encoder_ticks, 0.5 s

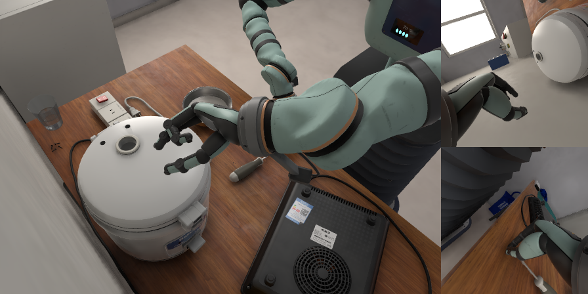R joints 20 56 -50 128 68 -58 -12, 301 -129 17, 14 -1 -99, 7 100 0, 0, tips 13 34 104, 14 45 106, 5 38 52. L joints 126 24 -136 47 35 37 19, 724 -46 427, 85 -25 -47, 28 96 0, 15, tips 13 -20 104, 13 -59 105, 5 -37 62. Torso joints 242. Camera 834 185 778, -39 -45 -80, -76 65 1
2280,2687,1479,3503,2823,1383,1908,0,13,34,104,14,45,106,5,38,52,3486,2320,499,2581,2446,2468,2264,15,13,-20,104,13,-59,105,5,-37,62,242

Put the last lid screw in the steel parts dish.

2262,2699,1482,3550,2800,1365,1946,0,14,43,102,15,36,103,5,38,52,3486,2320,499,2581,2446,2468,2264,15,13,-20,104,12,-59,105,5,-37,63,242
